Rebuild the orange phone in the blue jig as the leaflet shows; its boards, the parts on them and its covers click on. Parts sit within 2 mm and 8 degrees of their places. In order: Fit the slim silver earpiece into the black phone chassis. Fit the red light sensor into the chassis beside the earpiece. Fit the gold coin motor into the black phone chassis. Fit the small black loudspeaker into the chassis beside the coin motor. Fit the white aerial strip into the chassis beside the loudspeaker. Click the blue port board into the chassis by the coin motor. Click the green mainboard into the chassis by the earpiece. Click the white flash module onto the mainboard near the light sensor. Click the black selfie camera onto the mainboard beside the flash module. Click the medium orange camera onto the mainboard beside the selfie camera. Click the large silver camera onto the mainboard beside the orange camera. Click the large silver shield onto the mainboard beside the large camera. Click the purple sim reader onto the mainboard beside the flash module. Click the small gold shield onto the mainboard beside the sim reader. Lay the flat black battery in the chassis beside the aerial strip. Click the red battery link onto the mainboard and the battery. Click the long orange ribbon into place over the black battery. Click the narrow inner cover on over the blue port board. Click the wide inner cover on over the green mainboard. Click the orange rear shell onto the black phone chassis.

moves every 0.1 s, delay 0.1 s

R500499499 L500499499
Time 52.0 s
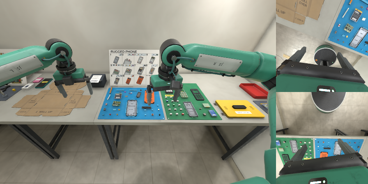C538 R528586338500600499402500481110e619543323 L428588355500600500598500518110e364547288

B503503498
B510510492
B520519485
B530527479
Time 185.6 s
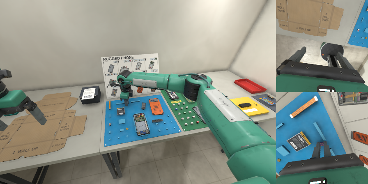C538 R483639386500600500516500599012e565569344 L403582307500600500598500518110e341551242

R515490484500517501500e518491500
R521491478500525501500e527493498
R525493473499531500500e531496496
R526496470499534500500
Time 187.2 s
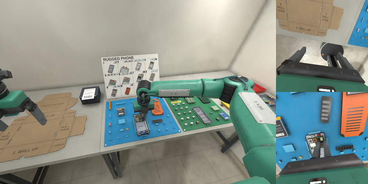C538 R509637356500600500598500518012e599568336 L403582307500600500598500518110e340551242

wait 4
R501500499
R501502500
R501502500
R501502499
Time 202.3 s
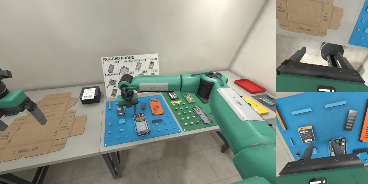C538 R485633364501600500598499519062e577567343 L403582307500600500598500518110e341551242

R473502511501501501500e470503502
R484504507e479504501
R493504504e490504500
R498502501e495502500
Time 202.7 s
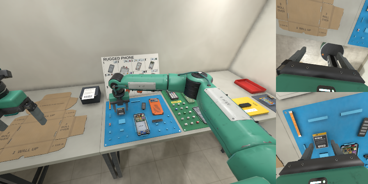C538 R475634369500600500598500519062e563567344 L403582307500600500598500518110e341551242

hold
R501500499
hold
hold
hold
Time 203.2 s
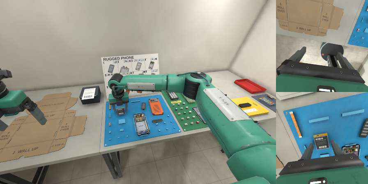C538 R474635369500600500598500519062e563567344 L403582307500600500598500518110e341551242

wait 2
R501500499500500500493
R501502499
R501504499
R501504500
R501503500
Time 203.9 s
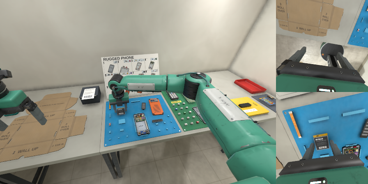C538 R474636369500600500598500519055e563568344 L403582307500600500598500518110e341551242

R501502499
hold
hold
R502499499500499500490
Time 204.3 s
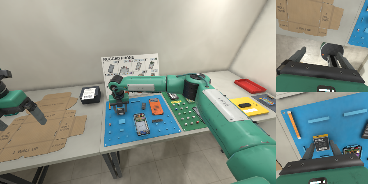C538 R474637369500600500598500519055e563569344 L403582307500600500598500518110e341551242

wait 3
R501499499500500500495
hold
hold
R501497499
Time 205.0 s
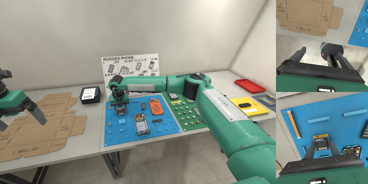C538 R475637369500600500598500519049e563569344 L403582307500600500598500518110e341551242

R502495498
R507493495
R514492489
R524493480
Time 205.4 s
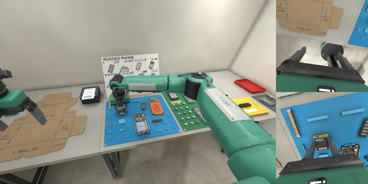C538 R476635367500600500598500519049e565568344 L403582307500600500598500518110e341551242

R532496473
R539498468
R542499465
R541500466
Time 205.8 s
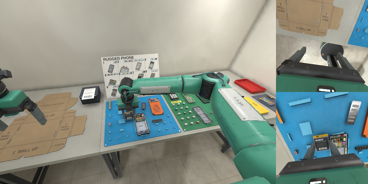C538 R490634355500600501598500519049e579567342 L403582307500600500598500518110e341551242

R538502468
R530504475
R521505483
R512505490
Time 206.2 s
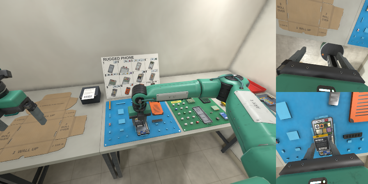C538 R505635343500600500598500519049e596567337 L403582307500600500598500518110e340551242

R505504495
R501502499
hold
hold
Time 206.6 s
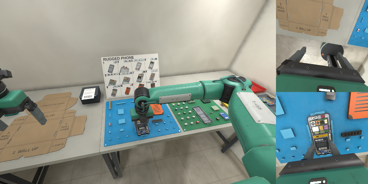C538 R506637342500600500598500519049e598568337 L403582307500600500598500518110e340551242

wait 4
R501500499
R501501499e498497501
R501501499e498497501
R501501500
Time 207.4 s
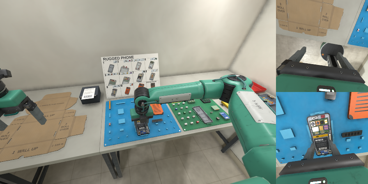C538 R506636342500600500598500519049e597566337 L403581307500600500598500518110e340551242

hold
R501500499
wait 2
R501499499500501500510
R501499499500501500505
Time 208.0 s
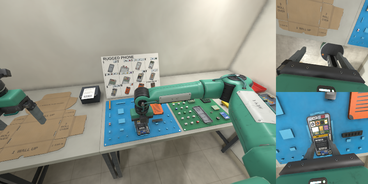C538 R506637342500600500598500519049e597566337 L403581307500600500598500518110e340551242

hold
hold
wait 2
R501498499
R501497499
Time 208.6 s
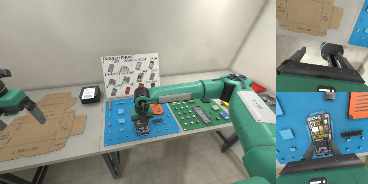C538 R506636342501600500598500519054e597566337 L403581307500600500598500518110e340551242

R501497500500500500506
hold
hold
R501499499
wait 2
R499498499500500500462
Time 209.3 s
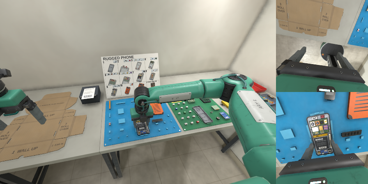C538 R506636342501600500598499519060e597566337 L403581307500600500598500518110e340551242

R496496499
R488495500
R477494501
R464496501
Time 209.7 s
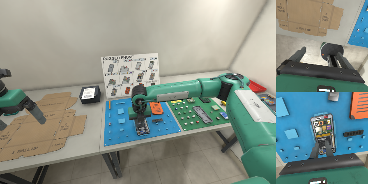C538 R500634342501600500598499519022e591566339 L403581307500600500598500518110e340551243

R455498502
R449499502
R448499502501500501500
R450499502
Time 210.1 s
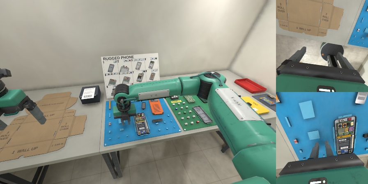C538 R479634344501600500598499519022e571567344 L403581307500600500598500518110e341551242

R454499502
R464499501
R476499501
R488499500
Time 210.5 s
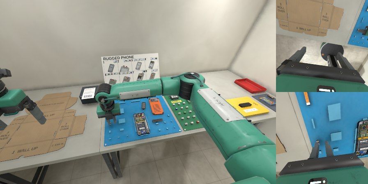C538 R464634345501600500598499519022e557568344 L403581307500600500598500518110e341551243

R496500500
hold
hold
hold
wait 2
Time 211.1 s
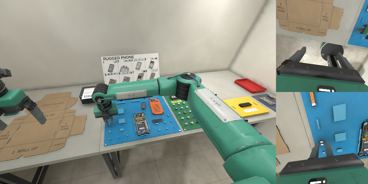C538 R461634345500600500598500519022e553568344 L403581307500600500598500518110e341551243

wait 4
R501500499500500500493
R501502499
R501503499
R501503499
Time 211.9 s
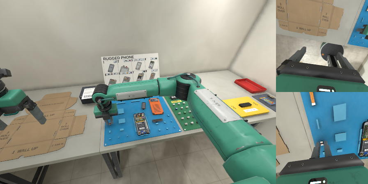C538 R461635345500600500598500519015e553569344 L403581307500600500598500518110e341551243

R501503499
R501502499
hold
R501500499500500500493
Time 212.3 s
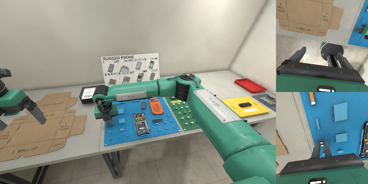C538 R461636345500600500598500519015e553569344 L403581307500600500598500518110e341551243

hold
hold
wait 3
R503497500
R506495500
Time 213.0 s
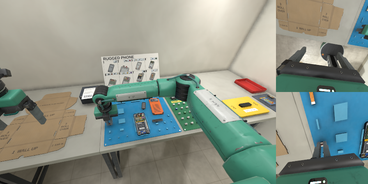C538 R461636345500600500598500519010e553569344 L403581307500600500598500518110e341551243

R514494501
R525493502e522494501
R537495504e533492501
R546497506e544497499
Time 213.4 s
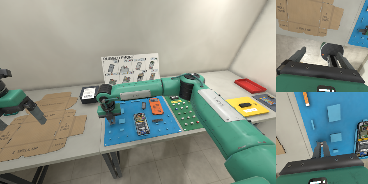C538 R467635346500600500598500519010e559569344 L403582307500600500598500518110e341551242

R551499507e547499497
R550499507
R548500505
R542499505
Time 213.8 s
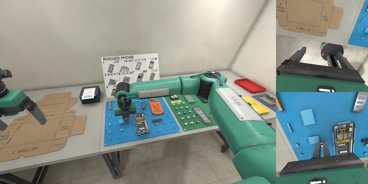C538 R490634349500600500598500519010e584566341 L403581307500600500598500518110e341551242

R531502503
R520503502
R510503501
R504503500
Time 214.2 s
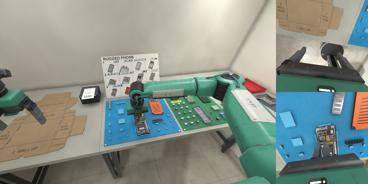C538 R502635350500600500598500519010e593566339 L403581307500600500598500518110e340551242

hold
hold
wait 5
R501500499
R501501499
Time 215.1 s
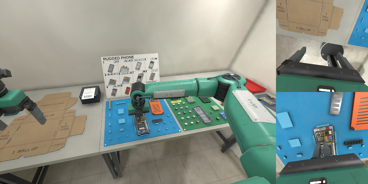C538 R502636350500600500598500519010e593567339 L403581307500600500598500518110e340551242

R501501499500499500500
R501501500
hold
R501500499500500500504
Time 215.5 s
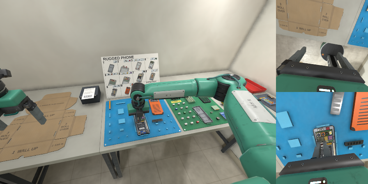C538 R502636350500600500598500520010e593567339 L403581307500600500598500518110e341551242

hold
hold
R501498499
R501497499
R501496500
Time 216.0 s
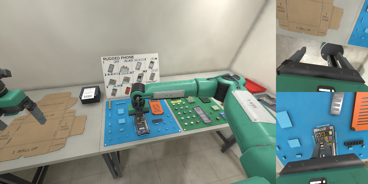C538 R502636350501600500598499519014e593567339 L403581307500600500598500518110e340551242

R501497500500500500507
R501498499
hold
hold
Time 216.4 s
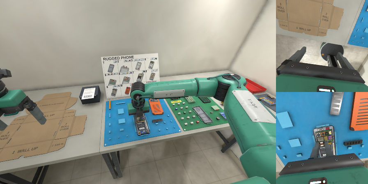C538 R502635350501600500598499519021e593567339 L403581307500600500598500518110e340551242

hold
R500499499500500501480
hold
hold
hold
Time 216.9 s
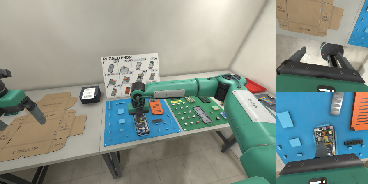C538 R502635350500600500598500519000e593567339 L403581307500600500598500518110e340551242

hold
R502500499
R502502499
R501504499
R501505499
R501507500
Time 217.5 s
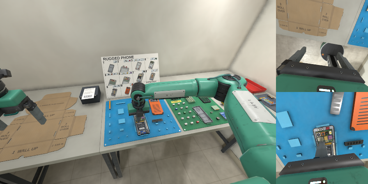C538 R502636350500600500598500519000e593567339 L403581307500600500598500518110e340551242

R501508500
hold
hold
hold
R501505499
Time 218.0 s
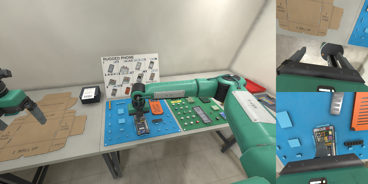C538 R502636351500600500598500520000e593568339 L403581307500600500598500518110e340551243

R501502499
R501497499
R500492499500500500521
R500489499
R499490500
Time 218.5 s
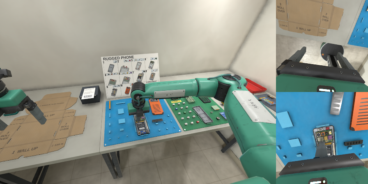C538 R502635350500600500598500519004e593567338 L403581307500600500598500518110e341551242

R494494504
R486497510
R476499517
R468499522
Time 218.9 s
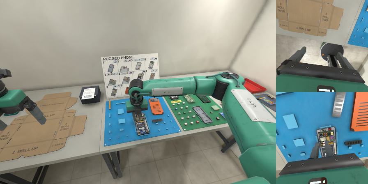C538 R497633354500600500598500519021e586566341 L403581307500600500598500518110e340551242

R462499525
R460499526e454499507
R459499527
R459498528
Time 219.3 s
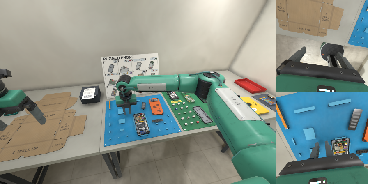C538 R481633365500600499598500520021e567566344 L403582307500600500598500518110e341551242

R460499528
R460499528
R463499525
R468500522
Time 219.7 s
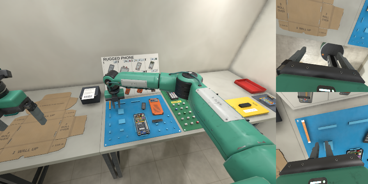C538 R463633378500600499598500520021e546567343 L403582307500600500598500518110e341551242

R478501516
R487503510
R495503504
R499502501
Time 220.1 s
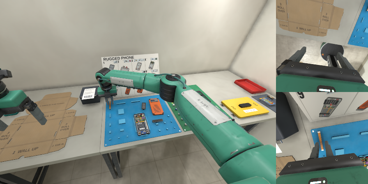C538 R454634384500600499598500520021e536569341 L404582307500600500598500518110e341551242

hold
hold
hold
R502499499
hold
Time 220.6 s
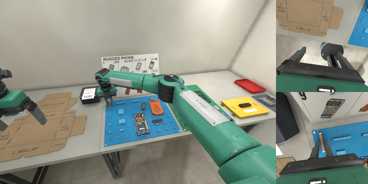C538 R454635385500600500598500520021e535569341 L403582307500600500598500518110e341551242

hold
hold
R501500499500500500493
R501501499
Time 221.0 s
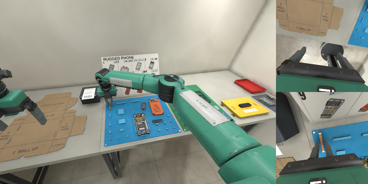C538 R454635385500600500598500520019e536569341 L403582307500600500598500518110e341551242

R502503499
R502504499
R501503499
R501501499
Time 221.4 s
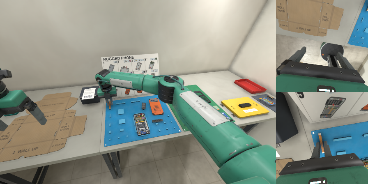C538 R454637385500600500598500520014e536570340 L403582307500600500598500518110e341551242

R501500499
R501500499500501500494
hold
hold
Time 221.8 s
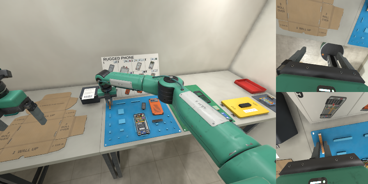C538 R454637385500600500598500519008e535570340 L403582307500600500598500518110e341551242

R501499499500500500497
hold
hold
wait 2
R503496497
